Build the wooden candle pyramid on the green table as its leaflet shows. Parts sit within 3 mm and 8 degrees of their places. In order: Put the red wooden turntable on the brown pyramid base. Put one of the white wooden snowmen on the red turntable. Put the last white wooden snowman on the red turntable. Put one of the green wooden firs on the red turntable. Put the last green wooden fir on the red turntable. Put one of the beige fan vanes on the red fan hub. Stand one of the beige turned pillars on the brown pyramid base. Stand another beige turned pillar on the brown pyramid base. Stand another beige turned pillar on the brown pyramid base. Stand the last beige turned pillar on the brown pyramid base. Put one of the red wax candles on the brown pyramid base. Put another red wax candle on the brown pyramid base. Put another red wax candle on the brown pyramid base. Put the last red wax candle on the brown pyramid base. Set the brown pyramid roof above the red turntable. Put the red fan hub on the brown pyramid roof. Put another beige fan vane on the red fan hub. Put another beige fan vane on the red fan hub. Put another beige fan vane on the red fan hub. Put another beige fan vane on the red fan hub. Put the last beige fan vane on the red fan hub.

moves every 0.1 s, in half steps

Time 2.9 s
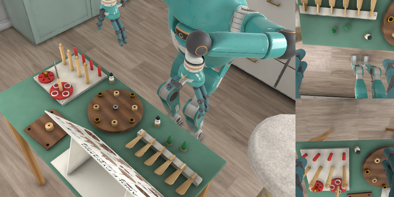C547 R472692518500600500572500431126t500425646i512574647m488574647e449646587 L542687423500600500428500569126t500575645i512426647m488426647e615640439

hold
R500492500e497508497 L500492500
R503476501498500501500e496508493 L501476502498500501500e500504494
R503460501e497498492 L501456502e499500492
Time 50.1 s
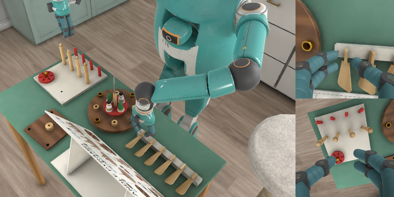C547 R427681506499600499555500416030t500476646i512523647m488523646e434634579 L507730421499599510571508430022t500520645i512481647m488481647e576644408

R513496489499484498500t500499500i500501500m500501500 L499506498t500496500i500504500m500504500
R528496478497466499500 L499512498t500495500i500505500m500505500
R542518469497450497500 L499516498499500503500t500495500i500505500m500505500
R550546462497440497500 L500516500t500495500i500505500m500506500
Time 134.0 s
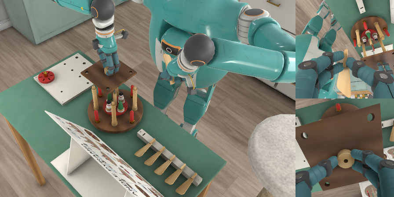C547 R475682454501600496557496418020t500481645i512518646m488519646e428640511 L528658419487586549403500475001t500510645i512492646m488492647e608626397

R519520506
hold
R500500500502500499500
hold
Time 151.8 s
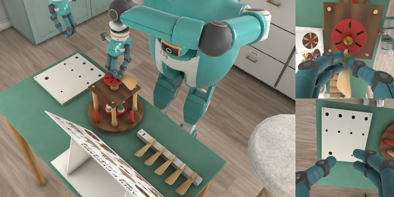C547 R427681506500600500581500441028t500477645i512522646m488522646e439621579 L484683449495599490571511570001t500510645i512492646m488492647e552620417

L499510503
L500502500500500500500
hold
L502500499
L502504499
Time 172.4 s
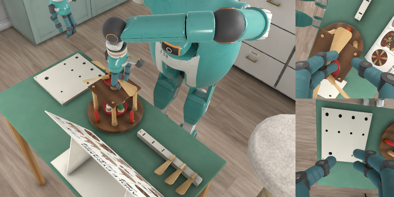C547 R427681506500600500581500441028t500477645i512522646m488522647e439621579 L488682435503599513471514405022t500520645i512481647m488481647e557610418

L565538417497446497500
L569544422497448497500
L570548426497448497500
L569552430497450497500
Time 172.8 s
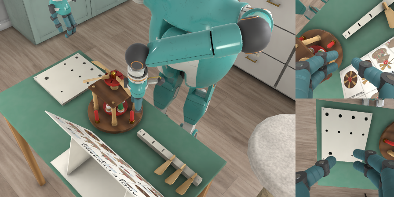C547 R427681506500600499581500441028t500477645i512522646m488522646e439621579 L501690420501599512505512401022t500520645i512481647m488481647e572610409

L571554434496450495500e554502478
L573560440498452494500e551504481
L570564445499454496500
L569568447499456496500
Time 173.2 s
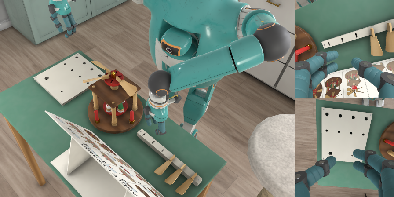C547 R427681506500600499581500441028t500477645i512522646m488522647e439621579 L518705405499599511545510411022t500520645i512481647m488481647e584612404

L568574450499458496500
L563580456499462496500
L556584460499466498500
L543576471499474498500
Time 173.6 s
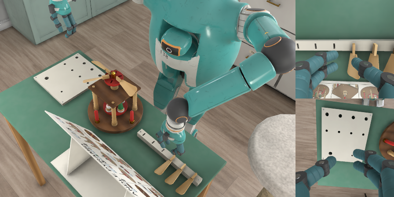C547 R427681506500600500581500441028t500477645i512522646m488522646e439621579 L531723395499599511567509427022t500520645i512481647m488481647e590619400

L528562482499484498500
L512538492
L503516497500498500500
L500502500
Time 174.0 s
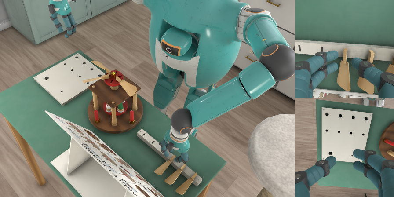C547 R427681506500600500581500441028t500477645i512522646m488522646e439621579 L533729394498599510571508430022t500520645i512481647m488481647e591623398

hold
Li500501500m500501500
L500504500t500495500i500505500m500506500
L498512501497500499500
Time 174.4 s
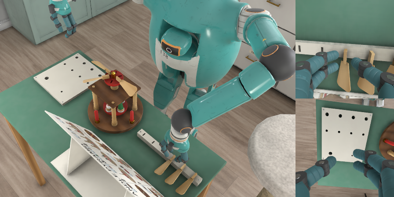C547 R427681506500600500581500441028t500477645i512522646m488522647e439621579 L533730394499599510571508430018t500518645i512483647m488483647e591623398

L498516501i500505500m500506500
L498516501t500495500i500505500m500506500
L500514500t500496500i500505500m500506500
L500510500t500495500i500505500m500506500
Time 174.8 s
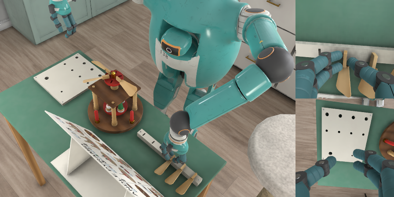C547 R427681506500600500581500441028t500477645i512522646m488522646e439621579 L533733394499600509571507430006t500513645i512489647m488490647e589625398

Lt500495500i500505500m500506500
Lt500495500i500505500m500501499
L500500500t500499500i500501500m500502499
Lt500496497i500504498m500506497
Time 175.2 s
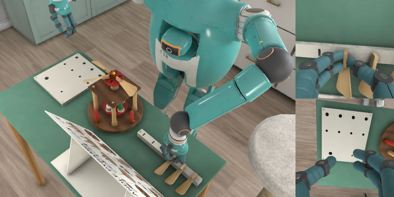C547 R427681506500600500581500441028t500477645i512522646m488522646e439621579 L533734394499600509571507430003t500511646i512491647m488491647e589625398

Lt500492495i500507496m500510496
Lt500489495i500509496m500511496
L500488500
L500468500t500490496i500508497
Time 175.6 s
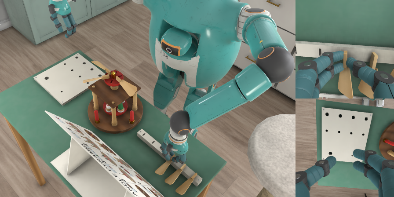C547 R427681506500600500581500441028t500477645i512522646m488522646e439621579 L533732394499600509571507430002t500510645i512491647m488492647e589625398

L497448503500506500500
L491436510500512500500
L477424518500526500500m500509496
L462416530500540500500
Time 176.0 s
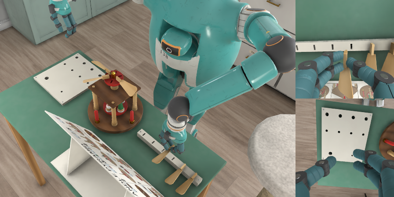C547 R427681506500600500581500441028t500477645i512522646m488522647e439621579 L530717397500600509560507421001t500510645i512491647m488492647e591618400

L450416540498552501500
L444420546499562503500
L443426551501566502500
L440432554501570502500e456478521
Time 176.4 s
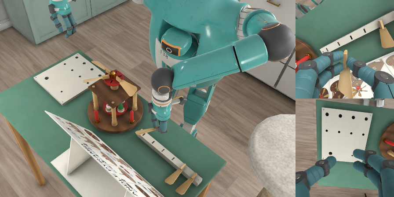C547 R427681506500600500581500441028t500477645i512522646m488522646e439621579 L518700407502600508518507402001t500510645i512491647m488492647e586612404

L438436559501574502500e451480523
L436438562501576502500e449482525
L439444565501578502500e447490524
L439444569501582504500
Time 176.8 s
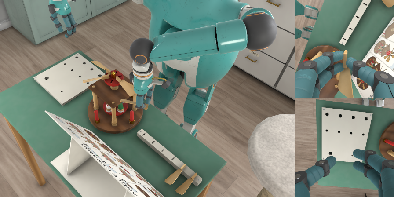C547 R427681506500600500581500441028t500477645i512522646m488522647e439621579 L505687421505600506461507408001t500510645i512491647m488492647e575608410

L441452575503584501500
L444454578503584501500
L445460582503586501500
L448464583503588503500
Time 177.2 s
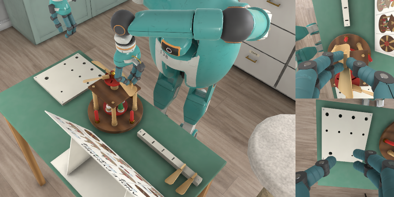C547 R427681506500600500581500441028t500477645i512522646m488522646e439621579 L493678438507600504414508450001t500510645i512491647m488492647e562608416

L450470589504590501500
L451478592504590501500
L456500589504584501500
L462526576504574499500e445522544
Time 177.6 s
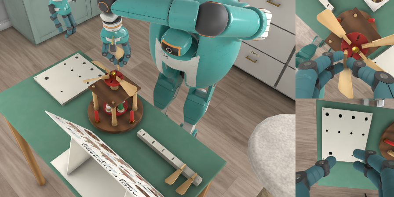C547 R427681506500600500581500441028t500477645i512522646m488522647e439621579 L483675457509600502401509512001t500510645i512491647m488492647e548611426

L475544551502552499500
L490548520
L499536503501504502500
L502516499
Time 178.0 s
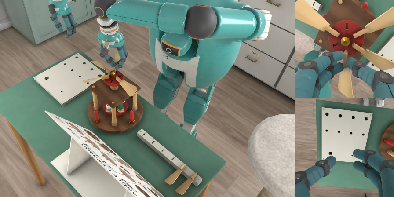C547 R427681506500600500581500441028t500477645i512522646m488522646e439621579 L481684462509600501404508528001t500510645i512491647m488492647e542615429

L502504499
hold
hold
L499502498499502498500
L499506498497504499500
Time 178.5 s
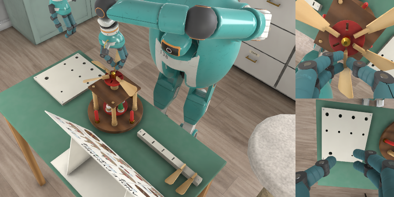C547 R427681506500600500581500441028t500477645i512522646m488522646e439621579 L481684462509600501405509528001t500510645i512491647m488492647e542616429

L499508498497504499500
L502508499
L502508499
L500510500
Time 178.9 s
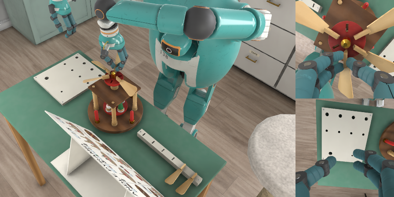C547 R427681506500600500581500441028t500477645i512522646m488522647e439621579 L481686461510600499405510530001t500510645i512491647m488492647e542616429

L500508500
hold
hold
L498502501t500491496i500508496
L498506501499500498500t500496498i500504498m500504498
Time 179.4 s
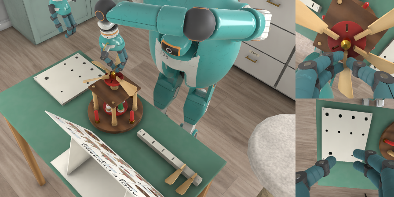C547 R427681506500600500581500441028t500477645i512522646m488522646e439621579 L481687461510600499405510530001t500510645i512491647m488492647e542617429

L498512501497500497500t500501500i500499500m500499500
Lt500502500i500498500m500498500
Lt500503500i500497500m500497500
L500500500t500504500i500496500m500496500
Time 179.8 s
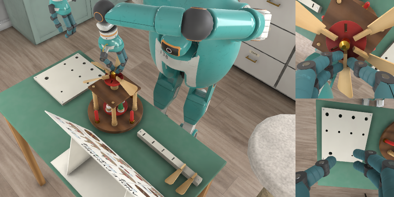C547 R427681506500600500581500441028t500477645i512522646m488522646e439621579 L481688462511599498405511530006t500513645i512489647m488490647e541618430

hold
Lt500501500i500497500m500496500
L500496500t500502500i500496500m500495499
L498480501t500505500i500494500m500493499
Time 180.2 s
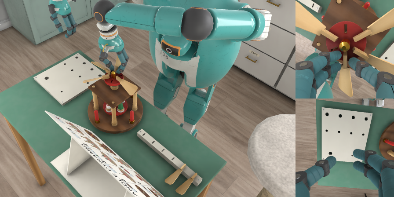C547 R427681506500600500581500441028t500477645i512522646m488522646e439621579 L481688462511599498405511530012t500515645i512486647m488486647e541618430

L499462498500498500500i500495500m500495500
L511454484500484500500
L526456466500466500500
L546472442498444501500
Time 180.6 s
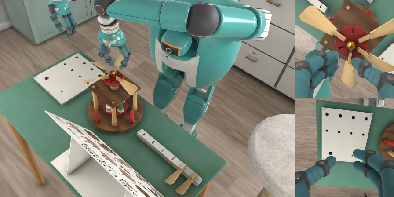C547 R427681506500600499581500441028t500477645i512522646m488522647e439621579 L483680458511599499402511518022t500520645i512481647m488481647e545613428

L560494423498426501500
L569512416498418501500
L569522416497416499500e580484450
L566526419496418499500
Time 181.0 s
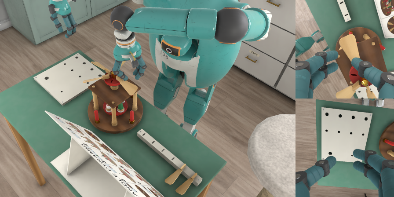C547 R427681506500600499581500441028t500477645i512522646m488522647e439621579 L497681441510599504409510461022t500520645i512481647m488481647e561609416

L566530421496418499500
L566540421497420499500
L564542419497422499500
L562544422497422499500
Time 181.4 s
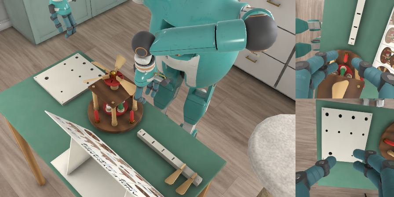C547 R427681506500600500581500441028t500477645i512522646m488522646e439621579 L511689424507600507447509416022t500520645i512481647m488481647e577609408

L563546424499424498500e559504480
L562550426499426496500e555510481
L560554429499426496500e551518481
L559558430497428499500e547522482
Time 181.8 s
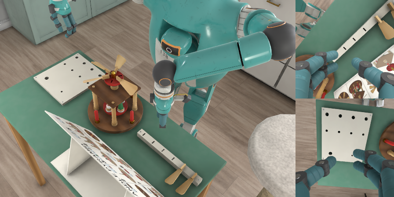C547 R427681506500600499581500441028t500477645i512522646m488522647e439621579 L524699408504599509501509400022t500520645i512481647m488481647e590611404

L557562430497432499500e541522484
L554566433499434498500
L551572438499438498500
L547576444499444498500
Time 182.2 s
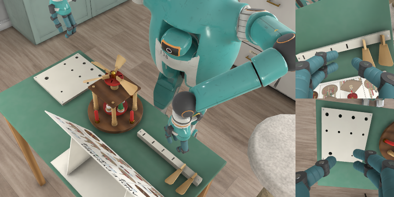C547 R427681506500600500581500441028t500477645i512522646m488522646e439621579 L535714393501599510549508413022t500520645i512481647m488481647e598617400

L540578451499452498500
L528568465500466500500
L515552482500480500500
L506528494
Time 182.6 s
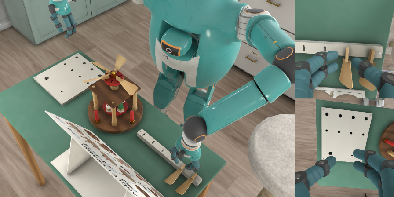C547 R427681506500600500581500441028t500477645i512522646m488522646e439621579 L542728385499599511571508430022t500520645i512481647m488481647e599625397

hold
L500500500
L500500500
Lt500496500i500504500m500505500
L498506501498500501500t500495500i500505500m500506500
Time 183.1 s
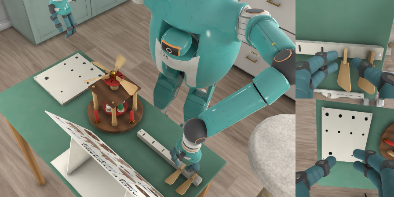C547 R427681506500600500581500441028t500477645i512522646m488522646e439621579 L542730385499599510571508430021t500520645i512481647m488482647e599626397

L498514501i500505500
L500518500t500495500i500505500m500506500
L500516500t500495500i500505500m500506500
L500510500i500505500m500506500
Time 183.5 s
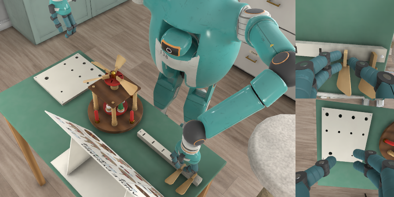C547 R427681506500600500581500441028t500477645i512522646m488522647e439621579 L542733385499600510571508430009t500514645i512487647m488489647e598627397

Lt500495500i500505500m500506499
L500502500t500495500i500505500m500503499
Lt500501500i500506500m500501499
Lt500497499i500503499m500504499
